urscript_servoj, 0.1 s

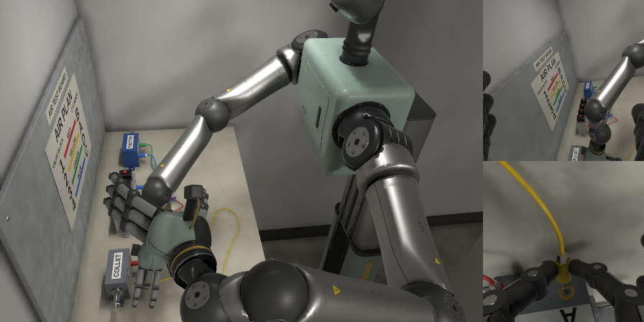R joints 66 -12 -94 44 -58 -26 50, 596 132 930, 27 9 -96, 1 100 9, 8, tips 0 -14 144, 23 77 145, 0 12 146, -23 79 145. L joints 27 79 2 93 -59 62 131, 511 360 1484, 28 -96 -10, -91 -23 -34, 126, tips 0 76 145, 23 -74 147, 0 -74 147, -23 -74 147. Torso joints 937. Base. Camera 472 839 1939, -15 -76 -63, -99 15 5
servoj([1.1531, -0.2046, -1.6483, 0.7729, -1.0198, -0.4484, 0.8806]) # right
rq_move(239) # right
set_thumb([0.000, -0.014, 0.144]) # right
set_index([0.023, 0.077, 0.145]) # right
set_middle([0.000, 0.012, 0.146]) # right
set_ring([-0.023, 0.079, 0.145]) # right
servoj([0.4792, 1.3796, 0.0413, 1.6310, -1.0358, 1.0832, 2.2795]) # left
rq_move(0) # left
set_thumb([0.000, 0.076, 0.145]) # left
set_index([0.023, -0.074, 0.147]) # left
set_middle([0.000, -0.074, 0.147]) # left
set_ring([-0.023, -0.074, 0.147]) # left
set_torso([0.937])
set_base([0.000, 0.000, 0.0000])

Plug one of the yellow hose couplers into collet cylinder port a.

servoj([1.1546, -0.2155, -1.6492, 0.7434, -1.0136, -0.4365, 0.8646]) # right
rq_move(255) # right
set_thumb([0.000, -0.001, 0.138]) # right
set_middle([0.000, -0.009, 0.136]) # right
set_base([0.000, 0.000, 0.0003])
